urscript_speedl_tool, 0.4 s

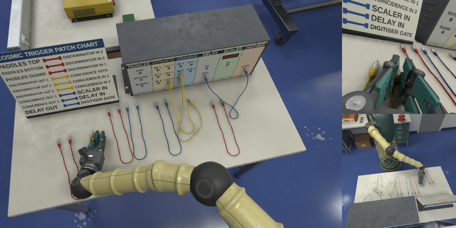R -284 960 349, 6 34 94, 100 0 -6, 11. Camera 989, 2 90 44, 100 -2 0

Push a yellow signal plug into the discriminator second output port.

speedl(in_tool([0.040, 0.009, -0.010, 0.01, 0.01, -0.01]), a=5)
rq_move(255)
